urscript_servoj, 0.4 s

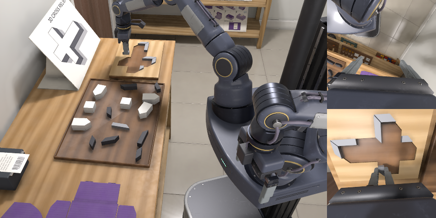R joints 55 43 3 57 -15 64 -31, 377 -676 64, 0 0 -100, 31 95 0, 16. L joints -34 -26 -17 120 -27 92 20, 230 278 296, 0 0 -100, 0 100 0, 110. Torso joints 464. Base. Camera 534 646 930, -18 -70 -69, -97 26 -1
servoj([0.9683, 0.7456, 0.0537, 1.0022, -0.2663, 1.1219, -0.5349]) # right
rq_move(217) # right
servoj([-0.5949, -0.4594, -0.3028, 2.1022, -0.4636, 1.6002, 0.3440]) # left
rq_move(0) # left
set_torso([0.464])
set_base([0.000, 0.000, 0.0000])

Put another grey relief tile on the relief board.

servoj([0.9770, 0.7735, 0.0445, 1.0058, -0.2596, 1.0881, -0.5087]) # right
rq_move(234) # right
set_base([0.000, 0.000, -0.0001])
